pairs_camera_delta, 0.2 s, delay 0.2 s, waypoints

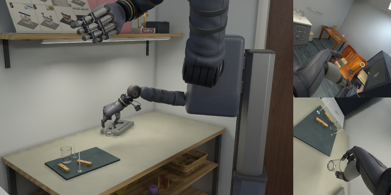R -196 144 1520, -25 82 52, -87 5 -50, 27, tips 15 17 124, 15 73 125, 6 45 62, -10 42 56, -22 42 51. L -169 -177 719, -88 44 -20, -33 -25 91, 96, tips 15 12 123, 21 -106 124, 4 -106 125, -13 -107 122, -28 -104 102. Base. Camera 609, 1 -97 -23

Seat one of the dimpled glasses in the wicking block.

R: position x=+10 y=-42 z=+147 rotation rx=-0.1 ry=+17.1 rz=+4.2 grip=-15 thumb thumb_x=+1 thumb_y=+15 thumb_z=-3 index index_x=+2 index_y=-13 index_z=-3 middle middle_x=+0 middle_y=+0 middle_z=+0 ring ring_x=+0 ring_y=+0 ring_z=+0 little little_x=+0 little_y=+0 little_z=+0 | L: position x=+0 y=+1 z=+0 | base forward=+1 left=+0 turn_left=+0.0
